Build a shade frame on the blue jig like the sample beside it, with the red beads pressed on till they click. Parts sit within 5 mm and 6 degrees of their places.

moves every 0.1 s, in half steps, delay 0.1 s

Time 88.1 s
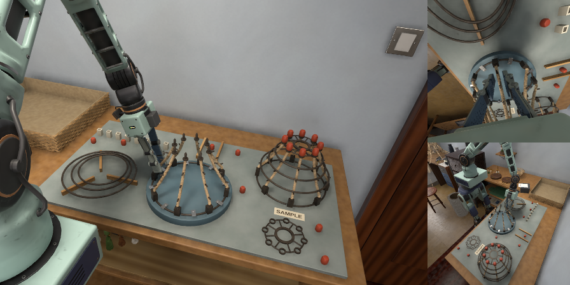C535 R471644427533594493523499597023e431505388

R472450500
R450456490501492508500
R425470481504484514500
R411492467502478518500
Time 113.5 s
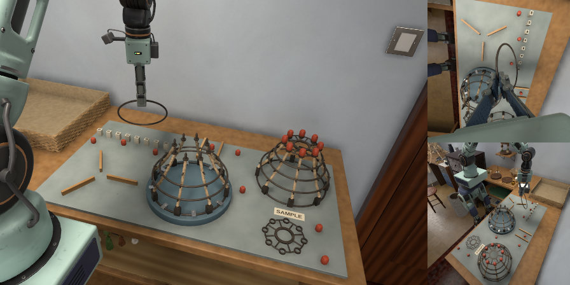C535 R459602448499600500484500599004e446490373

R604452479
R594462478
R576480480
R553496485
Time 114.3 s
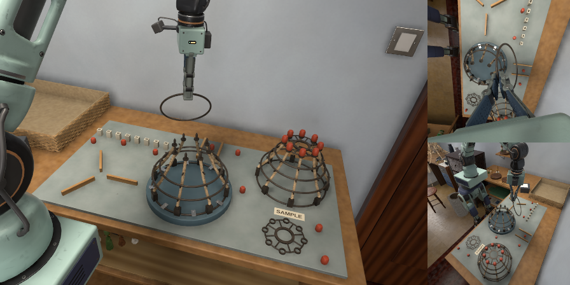C535 R491592440500600499484501599004e457489367

R504500499
hold
hold
R503500490
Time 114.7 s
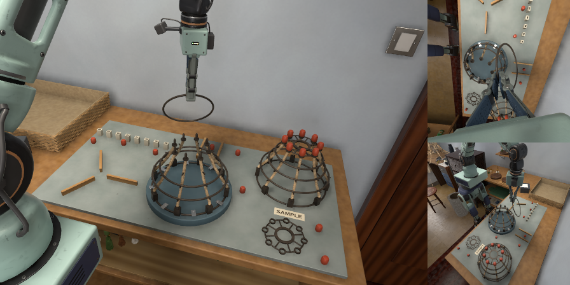C535 R492593440500600499485501599004e458489367

R503500477
R507500457
R509502440
R511510426
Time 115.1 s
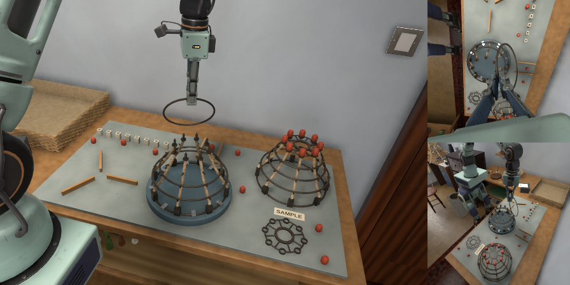C535 R493593431500600500484500599004e457485361

R512520420e504474455
R512532422
R513542428
R510554434
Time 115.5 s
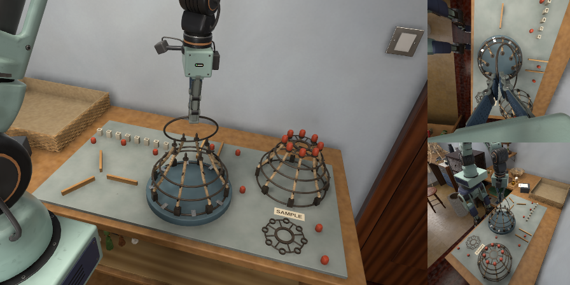C535 R496600415500600500484500599005e458481353

R509562442
R508570455
R506572465500500500500
R503570473510500503500
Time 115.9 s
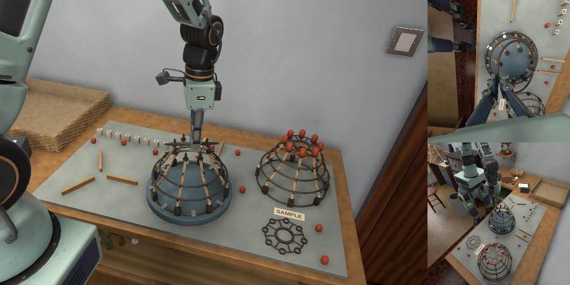C535 R498615405499600500485500599005e462483354

R501566480521500503500
R502556488525500503500
R501544494521500503500
R502532498514500502500
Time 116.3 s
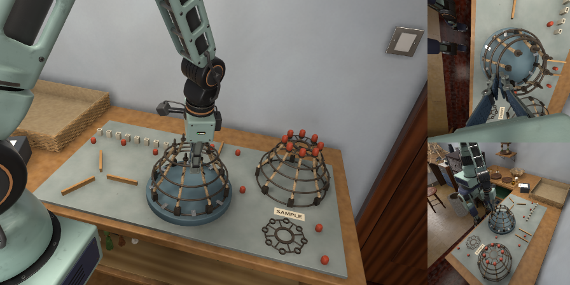C535 R498627402497599516484484597005e472485351

R500524500508500501500
R500516502504500501500
R498512502502500502510
R500506500500500500508
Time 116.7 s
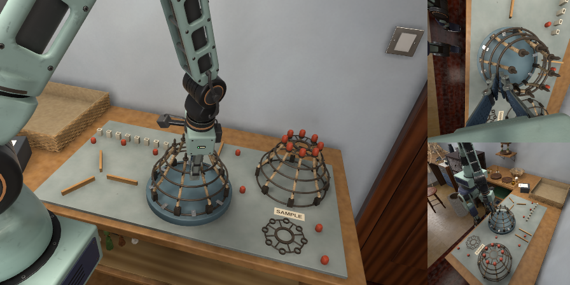C535 R498631402496598520485479597005e476487350

hold
hold
R500498500
R500486498
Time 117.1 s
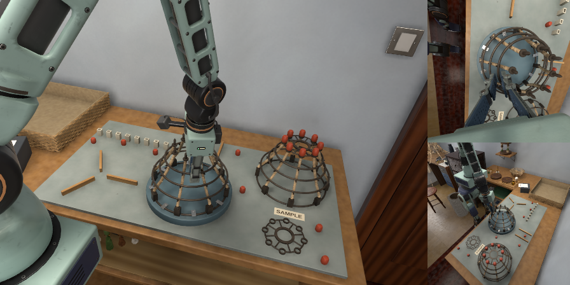C535 R498632402496598520485479597014e477488350

R501472494500500500540
R505458489500500500540
R514452484500500500540
R539460477500500500540
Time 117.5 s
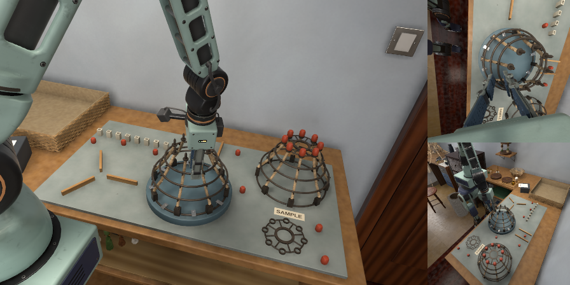C535 R499625400496598520485479597030e473484347

R567478473498498500540
R593504470494492501540
R607526470490484499540
R609542472487480496540
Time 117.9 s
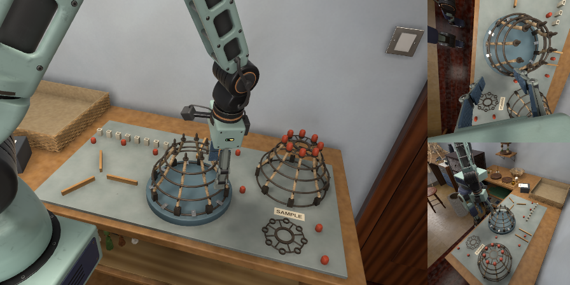C535 R518623393495599516479483596093e480487343

R605548473485478494540
R602554475485476494530
R600560479487478494500
R600570479489480493500e565580518
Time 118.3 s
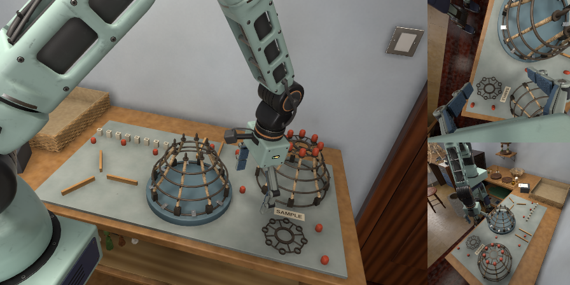C535 R541635388497600505462494592137e494501349

R594574482491482493500
R589578483493488495500
R577580488
R549572492
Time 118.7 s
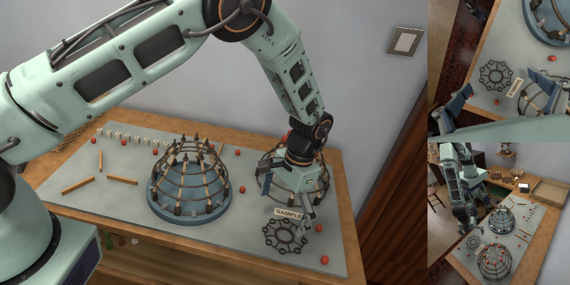C535 R558649384498600499453500588137e504516351

R524556497501500496500
R508540501
R500530502
R498520502
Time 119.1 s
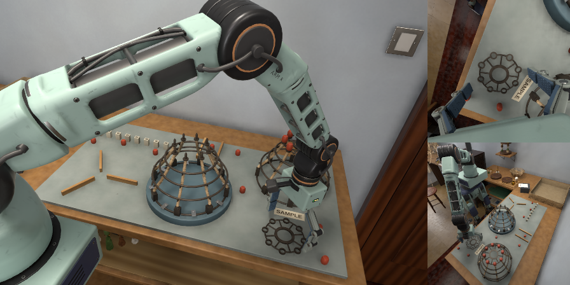C535 R563661383499600499453500588137e510528352

R498512502
hold
R500502500
hold
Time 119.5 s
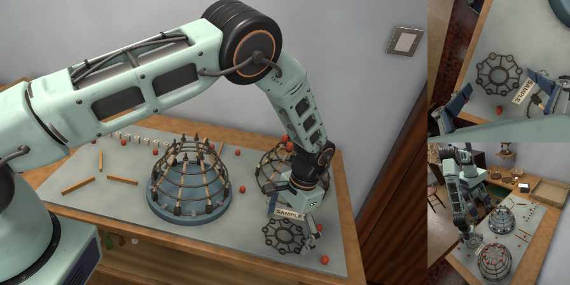C535 R563663383500600499453501588137e511530353

hold
R500504500
R500510502
R500516502
R500516500
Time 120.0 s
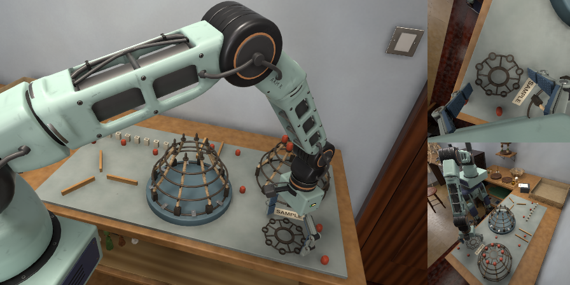C535 R563665383500600499453501588137e511532353

R500512500
R500508500500500500484
hold
R500502500
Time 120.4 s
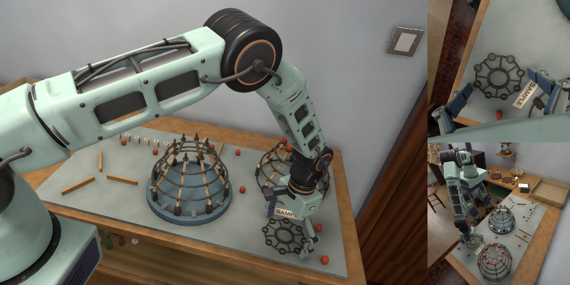C535 R563667383500600499453501588134e511533353

hold
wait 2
R500502500500500500493
R500490500500500500504
R498476500
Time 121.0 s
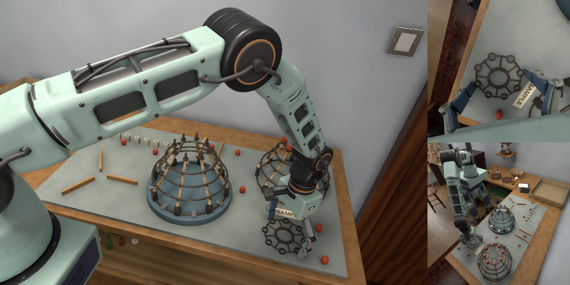C535 R563666383500600499453501588126e511532353

R491456505
R477440513
R459420523500498498500
R442408532501498496500
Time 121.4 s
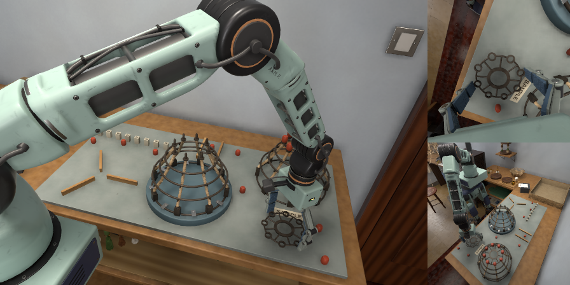C535 R561658385500600500453501588126e508525353

R432406537501498494500
R427406542501498494500
R423412542501498496500
R419414545501496496500
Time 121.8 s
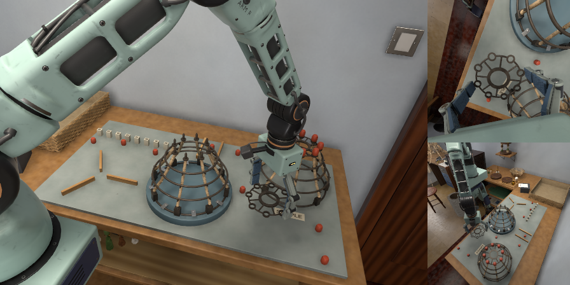C535 R547638392506600501452502588126e494505355

R417418547501496494500
R414424549501498494500
R410430552503498494500e423450494
R408436552503496494500e426456491
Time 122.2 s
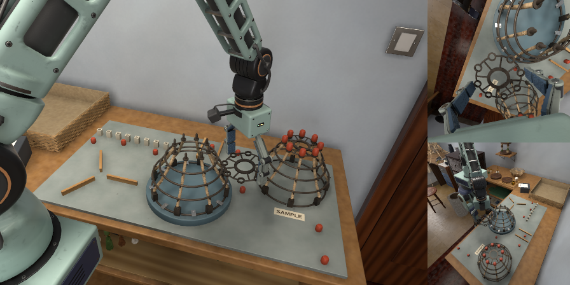C535 R528620403511599503450503587126e475490356

R402444555501498494500e429466497
R400456555501498494500
R410476550
R427496542
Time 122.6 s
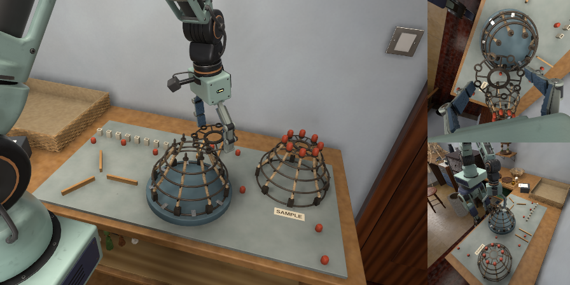C535 R507608415517598505449504586126e459482355

R455514528
R479526513
R494530503
R500528500
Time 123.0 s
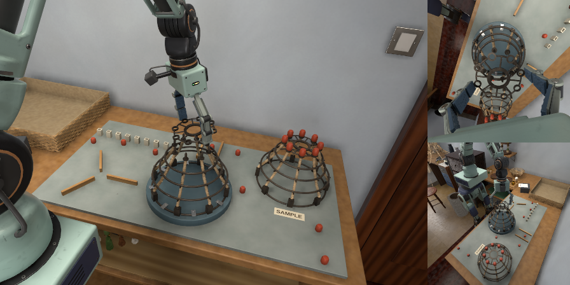C535 R496610421517598505449504586126e455483358

R500520500
R500512500
hold
hold
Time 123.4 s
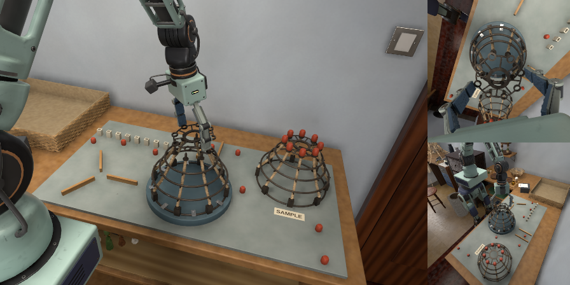C535 R496615421516598505449504586126e456484361

R500500500
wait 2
R500506500
R500514500
R500514500502500500500
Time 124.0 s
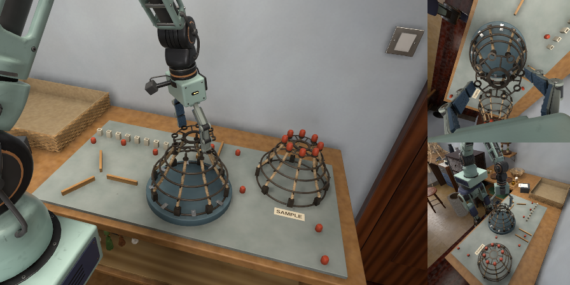C535 R496615421516598505448504586126e456485361

R498512500504500499500
R496508499506500503500
R494506501507500507500
R496504499507498511500
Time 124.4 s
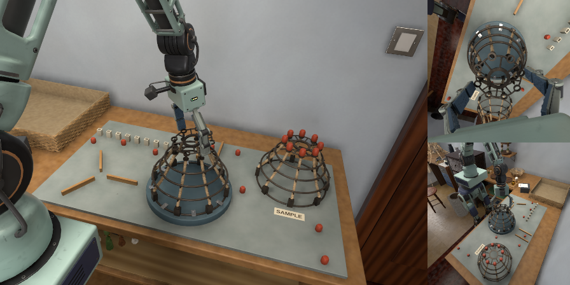C535 R496618421516598508448501586126e457485362

R496504497508498513500
R499504494508500513500
R501504496508500513500
R501504496505498511500
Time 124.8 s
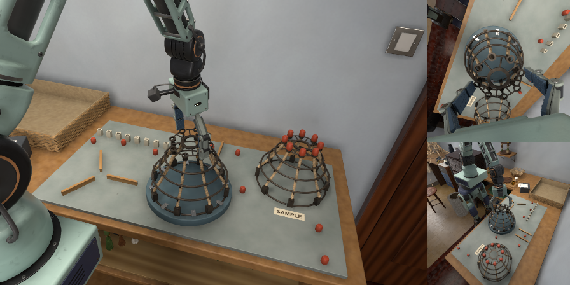C535 R495619420507599514448492585126e463485358

R503504496501498508500
R502506498495500505500
R500508500490500503500
R500510500488500502500
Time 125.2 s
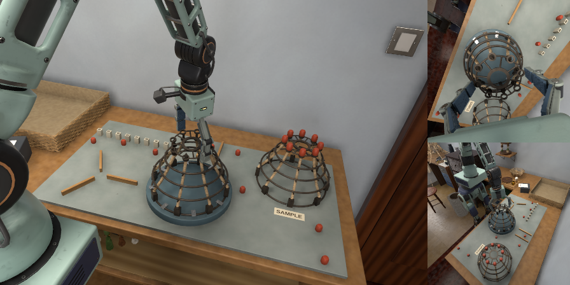C535 R495620419500599515448488585126e468486356

R500510502486500500500
R501512504484500500500
R501512504484500498500
R502508504
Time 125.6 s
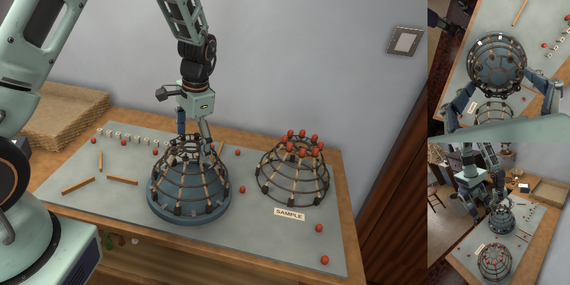C535 R495623420500600502448498586126e468491364

hold
R500500498500500500500
hold
hold
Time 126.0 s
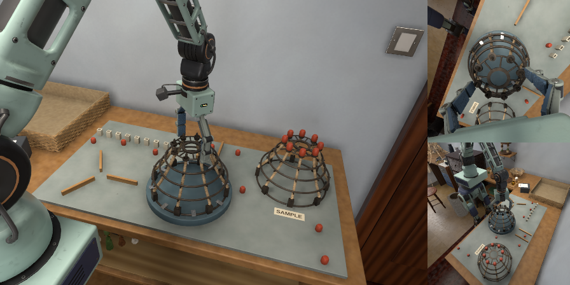C535 R495623420500600500448501586126e467492365

R500502500500500500512
hold
hold
hold
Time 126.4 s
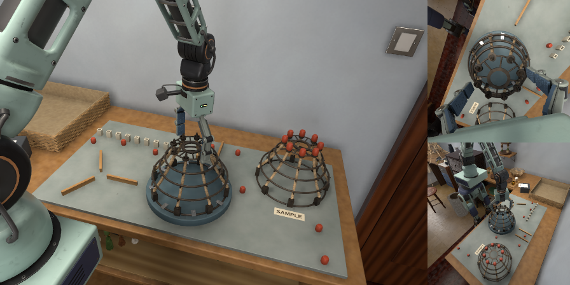C535 R495624420500600499448501586137e467492365

R500496500
R500484500
R500466500500500500460
R500446500500500500460
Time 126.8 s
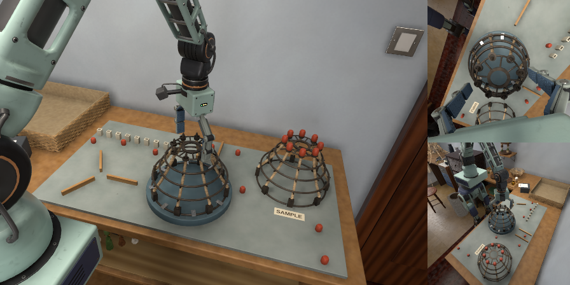C535 R495622420500600499448501586138e467491365

R500436500500500500460
R500446500500500500460
R500462500500500500460
R502478502500500502460
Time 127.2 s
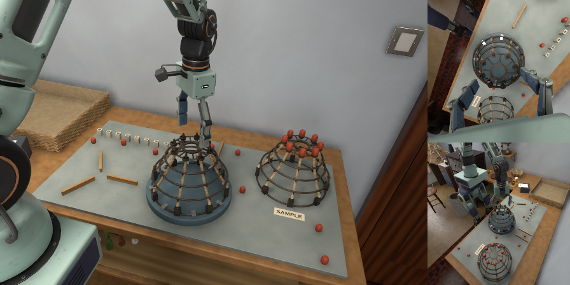C535 R495610420501600500448501586102e463486359

R500488500500500502460
R500494500500500500460
R500498500498500500470
hold
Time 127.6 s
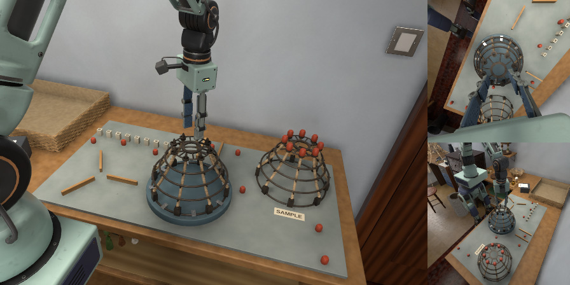C535 R495607420500600500448500586044e463485357

R500500500500500500500
hold
R500500500
B502496500
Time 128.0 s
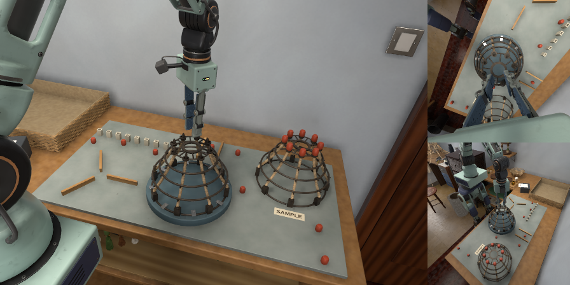C535 R495606420500600500448500586028e463485358

B506489500
B511481500
B514474500
B516470499
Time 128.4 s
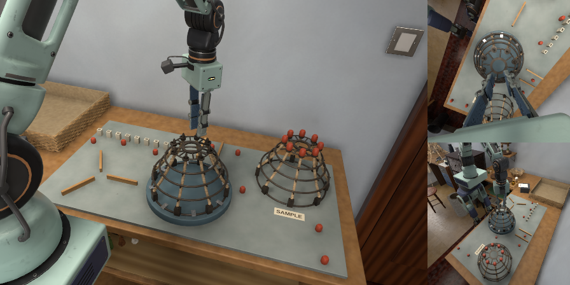C535 R502606422500600500448500586028e471485360

B516469499
B516470500
B515472500
B513477500
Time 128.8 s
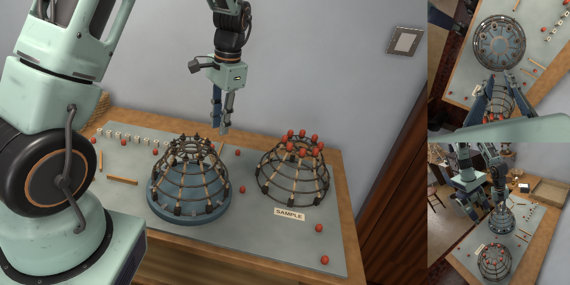C535 R515607425500600500448500586028e482485363

B509483500
B505491500
hold
hold
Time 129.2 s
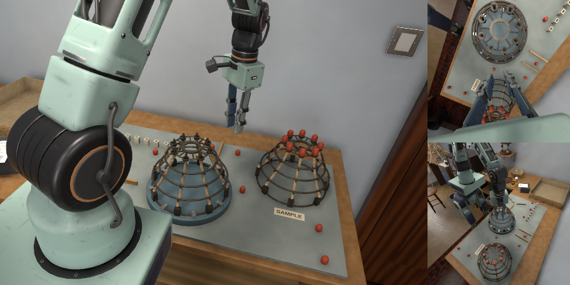C535 R524607428500600500448500586028e491485365

hold
hold
hold
R500488500
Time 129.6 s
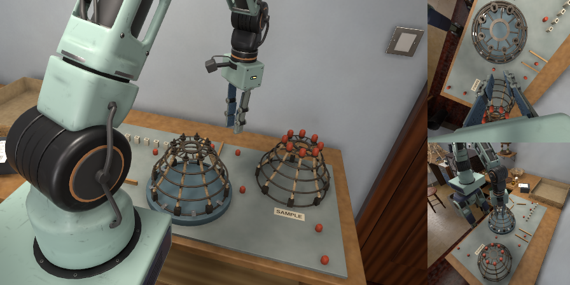C535 R523607428500600500448500586028e491485365

R502476500
R509476495
R521490487
R543516474
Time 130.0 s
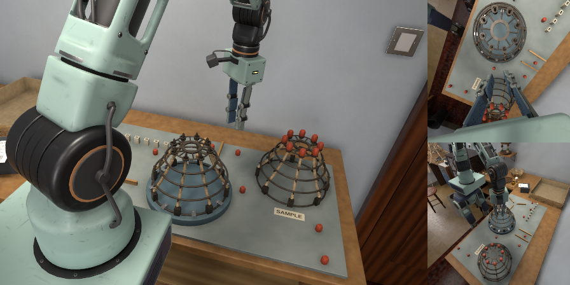C535 R524603427500600500448500586028e490484363

R566540461
R583558451
R590562446
R594562446
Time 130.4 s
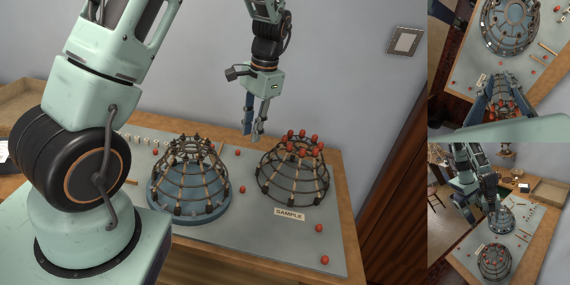C535 R540612418500600499448500586028e501489363

R594562446
R596562444
R596562444
R594562444
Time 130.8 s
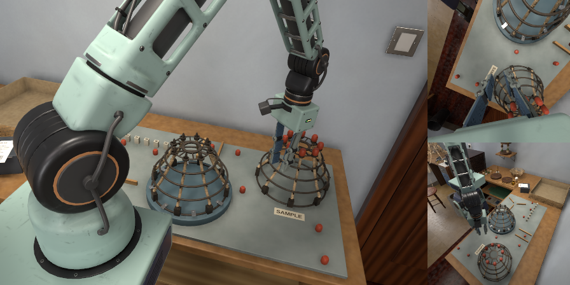C535 R561626406499600499448500586028e515498362

R592562446500500498500
R592566446
R584568451
R564570462
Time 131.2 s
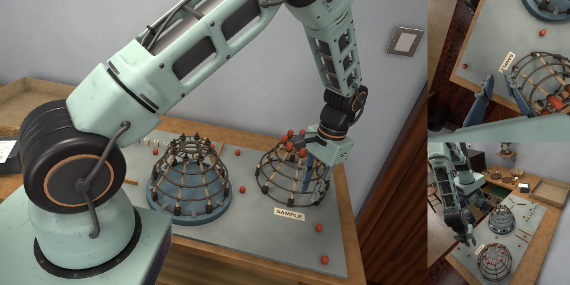C535 R578638395499600499448500586028e526508360

R539566477
R517552490e524540499
R506536497e514524498
R500520500
